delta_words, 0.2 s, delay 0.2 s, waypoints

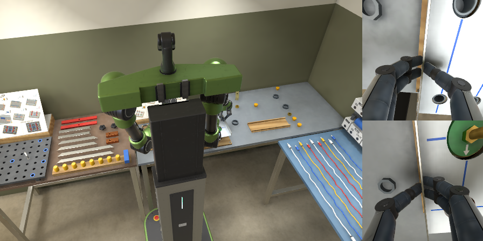R 283 1316 1436, -1 100 -1, -98 -1 -22, 0, tips 0 -7 145, 12 7 146, -12 7 146. L -26 1317 1365, -1 100 -1, 98 1 21, 0, tips 0 7 144, 12 -7 146, -12 -7 146. Base. Camera 1423, -1 68 73, 100 2 0

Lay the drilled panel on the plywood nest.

R down 10 tipaway 0 open 1t500530481i500473484m500475486 L down 10 tipaway 0 open 1t500473483i500524486m500525485 B500500500
